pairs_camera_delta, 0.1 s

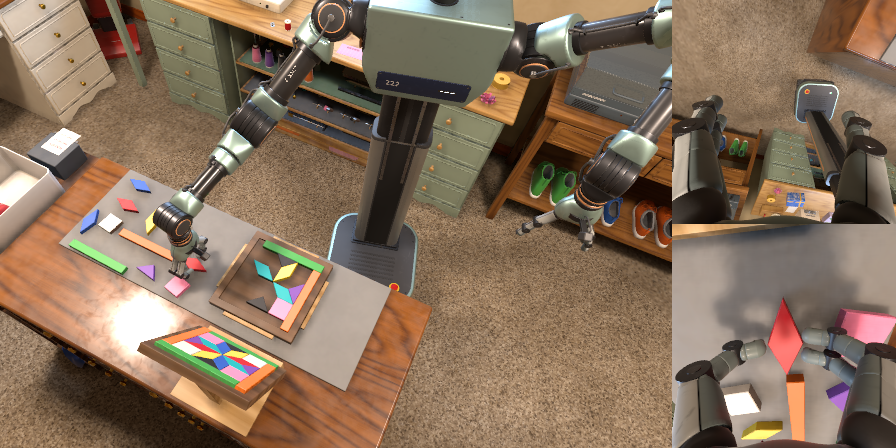R -413 115 1280, -5 53 85, -46 74 -49, 35, tips 0 -27 130, 12 25 131, -12 25 130. L 510 29 1034, -6 54 84, -98 -18 5, 126, tips 0 75 145, 12 -74 147, -12 -74 147. Base. Camera 2084, 6 -54 -84

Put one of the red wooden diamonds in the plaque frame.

R: position x=+0 y=+1 z=+0 grip=-10 thumb thumb_x=+0 thumb_y=+5 thumb_z=+0 index index_x=+0 index_y=-4 index_z=+0 middle middle_x=+0 middle_y=-4 middle_z=+1 | L: position x=+0 y=+0 z=+0 | base forward=+0 left=+0 turn_left=+0.0
